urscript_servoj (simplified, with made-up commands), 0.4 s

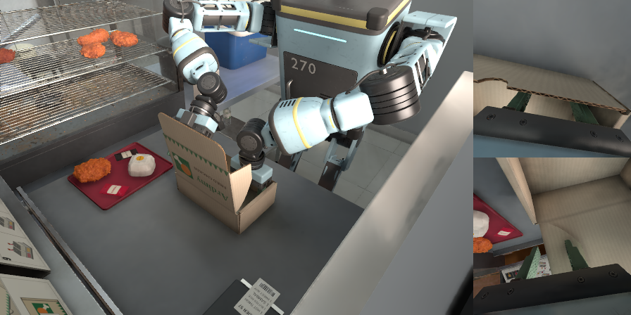R joints 115 31 -117 106 -147 54 -80, 600 -109 145, 76 14 -63, -11 99 9, 49. L joints 109 10 -121 83 -84 60 -110, 485 45 15, 1 0 -100, 0 100 0, 68. Torso joints 475. Base. Camera 979 409 630, -60 -51 -61, -66 75 3
right: servoj([2.0024, 0.5338, -2.0489, 1.8426, -2.5719, 0.9488, -1.3912])
right: rq_move(141)
left: servoj([1.9060, 0.1824, -2.1121, 1.4511, -1.4619, 1.0449, -1.9139])
left: rq_move(97)
set_torso([0.475])
set_base([0.000, 0.000, 0.0000])

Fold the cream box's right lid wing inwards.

right: servoj([2.0923, 0.5165, -2.0496, 1.9493, -2.2695, 1.0364, -1.4443])
left: servoj([1.8818, 0.1749, -2.1227, 1.4310, -1.4725, 1.0267, -1.9189])
set_torso([0.474])
